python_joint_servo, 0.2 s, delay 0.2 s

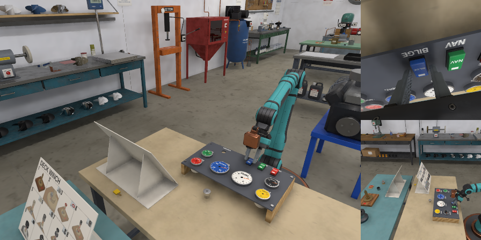R joints -6 -29 130 -4 49 8, 472 30 933, 51 0 -86, 0 100 0, 33. Base. Camera 1383 393 1603, -67 -60 -44, -66 75 -1
arm.servo_j([-0.104, -0.506, 2.263, -0.074, 0.852, 0.138])
arm.gripper.move(0.033)
base.move(0.000, 0.000, 0.000)

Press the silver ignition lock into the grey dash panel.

arm.servo_j([-0.103, -0.503, 2.241, -0.076, 0.873, 0.141])
arm.gripper.move(0.038)
